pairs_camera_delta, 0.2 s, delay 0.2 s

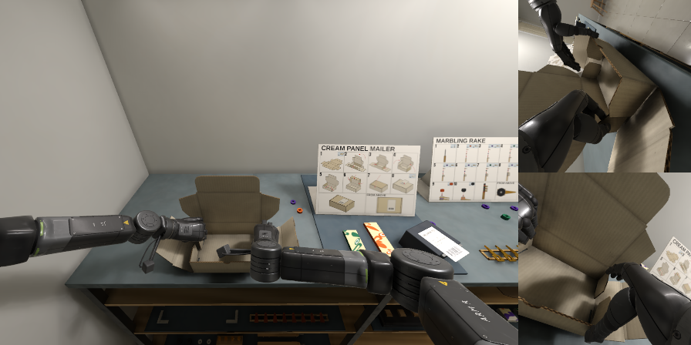R -1 243 656, -5 65 75, 9 -75 66, 96, tips 15 -17 121, 21 110 122, 4 111 123, -12 111 119, -28 108 100. L -213 231 718, -1 36 93, -100 1 -1, 0, tips 13 -42 123, 17 -53 125, 6 -45 63, -10 -43 56, -22 -41 51. Base. Head 0 35. Camera 652, 0 -82 -57

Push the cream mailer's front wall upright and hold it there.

R: position x=+0 y=+6 z=+11 rotation rx=-7.1 ry=-0.8 rz=+0.5 thumb thumb_x=+0 thumb_y=+1 thumb_z=+1 index index_x=+0 index_y=+0 index_z=+0 middle middle_x=+0 middle_y=+0 middle_z=+0 ring ring_x=+0 ring_y=+0 ring_z=+0 little little_x=+0 little_y=+1 little_z=-1 | L: position x=-1 y=+10 z=+5 rotation rx=-0.8 ry=+0.0 rz=+0.5 thumb thumb_x=+7 thumb_y=-36 thumb_z=-22 index index_x=+8 index_y=+35 index_z=-23 middle middle_x=+0 middle_y=+0 middle_z=+0 ring ring_x=+0 ring_y=+0 ring_z=+0 little little_x=+1 little_y=+1 little_z=+1 | base forward=+0 left=+0 turn_left=+0.0
